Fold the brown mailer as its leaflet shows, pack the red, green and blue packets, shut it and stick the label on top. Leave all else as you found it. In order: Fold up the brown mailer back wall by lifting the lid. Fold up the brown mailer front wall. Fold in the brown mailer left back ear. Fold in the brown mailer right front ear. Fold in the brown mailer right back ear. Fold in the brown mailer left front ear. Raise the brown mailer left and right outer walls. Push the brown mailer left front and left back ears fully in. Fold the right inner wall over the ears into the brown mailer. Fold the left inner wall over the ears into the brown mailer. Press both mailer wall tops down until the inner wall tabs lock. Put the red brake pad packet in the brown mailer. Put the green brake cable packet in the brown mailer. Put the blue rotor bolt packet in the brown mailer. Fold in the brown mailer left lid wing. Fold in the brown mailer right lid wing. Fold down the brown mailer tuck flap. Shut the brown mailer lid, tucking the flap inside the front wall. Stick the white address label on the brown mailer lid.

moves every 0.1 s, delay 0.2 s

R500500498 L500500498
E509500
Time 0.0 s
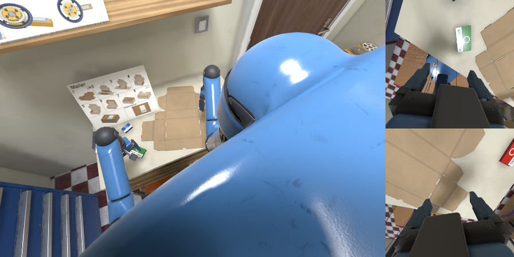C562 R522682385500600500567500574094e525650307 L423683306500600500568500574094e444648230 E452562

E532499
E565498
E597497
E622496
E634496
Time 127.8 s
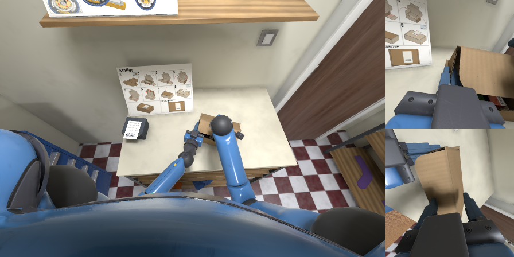C561 R535665344515587548527450582064e553654250 L511681360530518594595503469006e445654243 E508560

R502501499
L501501499500500500516
R502498497
R501493495
R500494495 L496497488500500500500
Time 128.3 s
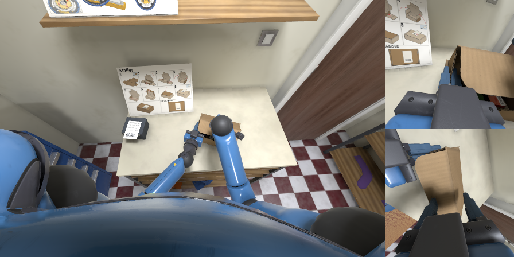C561 R535664344515587548528450582064e553654250 L511682360531518593595502469006e445654243 E508560

L489494471498502500504
R501500498 L485495470496503500500
L486497484494502499500
L488498494492502499494
L492499497493502499500
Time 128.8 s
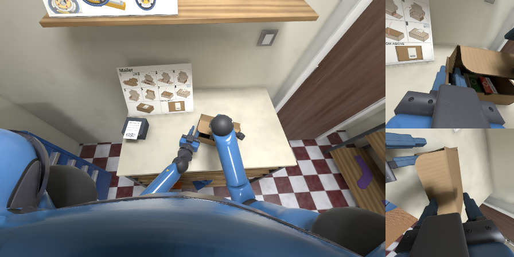C560 R535662343515586548527450582064e553654250 L505679351533524591594500466022e438652234 E508560

L495499497494502499500
L495500497494502499500
L494500497494502499494
L494500501491502499500
L495501505487503498500
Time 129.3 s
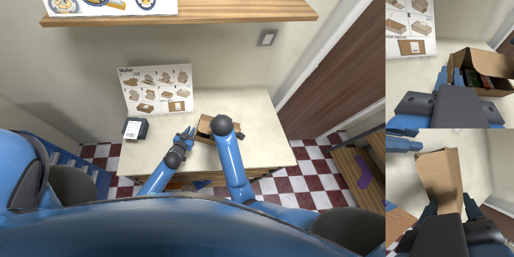C560 R534662343515587548527450582064e552653250 L499678350538534586592493462010e439651229 E508560

L496501508484504498500
L495501510482505497500
L497503512478506497497
L503504517471507496500
L508506521467508495497
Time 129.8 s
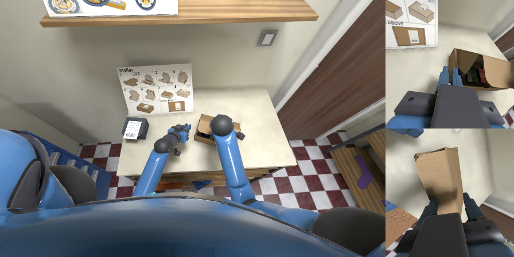C560 R534662343515587548527450582064e552653250 L496678356546557568588476460004e447654238 E508560

L512508523464509495500
L516509522462509495500
L522513513470507496500
L528519502482505498500
L522516496491502500500
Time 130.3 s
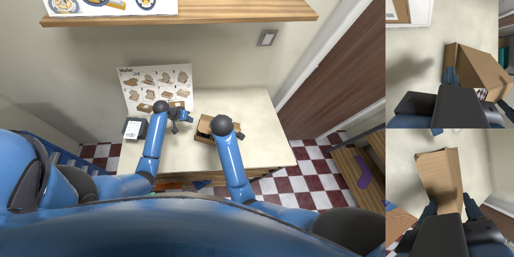C561 R534662343515587548527450582064e552653250 L503683366560579515579445472000e456650278 E508560

L509506496
L501501497500500500500
hold
hold
hold
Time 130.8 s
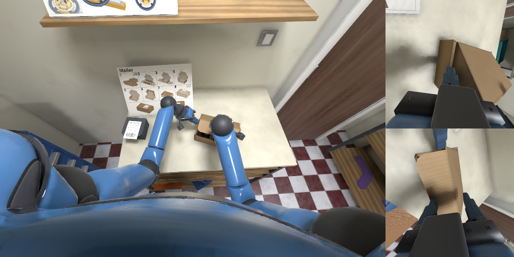C560 R534662343515586548527450582064e552654250 L508687366561579507578443475000e458649283 E508560

L502506499
L503512499501499500500
L502514500
R501503500 L501513500
R501514502500499500500 L501514499500499501500
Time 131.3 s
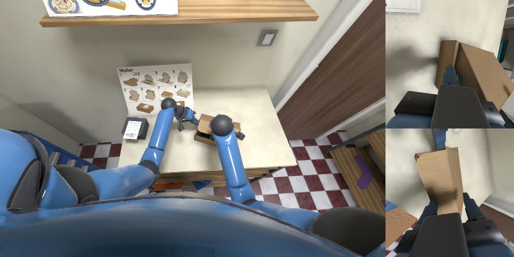C560 R534662343515586548527450582064e552654251 L509690367561579508578442475000e458649283 E508560

R502526504500498500496
R503530507 L502512499
R504527509500500500492
R504524510
R504521511
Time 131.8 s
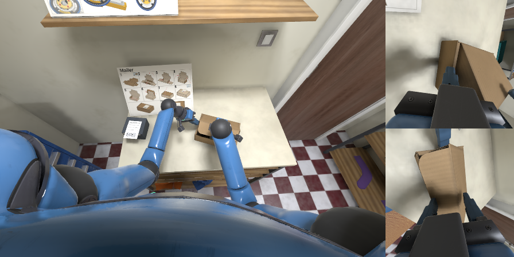C560 R535673346515587548526450582064e554654248 L509691367562578509577441475000e458649283 E508560

R504518511
R504515510
R504510506500500500497
hold
hold
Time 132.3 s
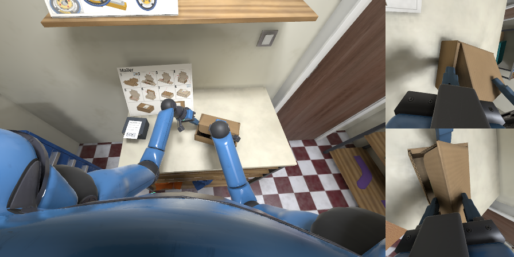C560 R536680350515586548526449582054e554654248 L509691367562578509577441475000e458649283 E508560

hold
R502508500
R502512498
R501515496
R501515494
R499513490
